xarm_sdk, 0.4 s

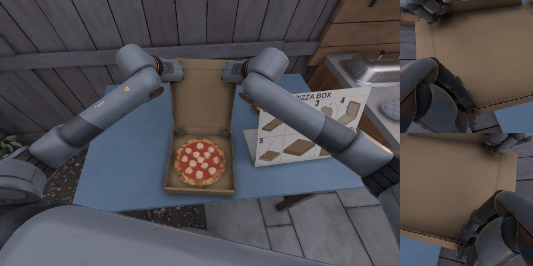R 658 -11 1069, 62 -19 -76, 24 97 -5, 0, tips 15 37 122, 24 50 121, 6 54 122, -14 43 56. L 621 228 1067, 55 35 -76, -49 87 5, 0, tips 15 -38 122, 24 -50 121, 6 -55 122, -14 -43 57. Base. Head 12 56. Camera 121 15 1504, 55 11 -83, 20 -98 0
right.set_servo_cartesian([657.6, -10.5, 1068.9, -175.9, 40.3, 168.9])
right.set_gripper_position(0)
right.move_thumb(15.2, 37.0, 122.1)
right.move_index(23.8, 49.9, 121.2)
right.move_middle(5.6, 53.6, 122.3)
right.move_ring(-13.5, 42.6, 56.4)
left.set_servo_cartesian([620.9, 227.7, 1066.8, 176.2, 40.3, -153.0])
left.set_gripper_position(0)
left.move_thumb(15.4, -37.6, 122.2)
left.move_index(23.9, -50.5, 121.5)
left.move_middle(5.6, -55.1, 122.1)
left.move_ring(-13.6, -43.0, 56.6)
base.move(0.0, 0.0, 0.0)
head.move(11.6, 56.1)

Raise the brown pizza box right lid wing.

right.set_servo_cartesian([635.7, -10.1, 1067.1, -181.5, 49.8, 166.2])
right.move_thumb(19.7, 59.8, 112.6)
right.move_index(23.9, 44.8, 119.0)
right.move_middle(5.6, 43.8, 116.4)
right.move_ring(-13.4, 42.9, 57.0)
left.set_servo_cartesian([599.6, 219.6, 1065.5, 181.3, 50.1, -148.7])
left.move_thumb(20.1, -61.5, 111.8)
left.move_index(24.0, -45.5, 119.4)
left.move_middle(5.6, -45.7, 116.7)
left.move_ring(-13.3, -42.4, 57.4)
base.move(0.1, 0.0, 0.0)
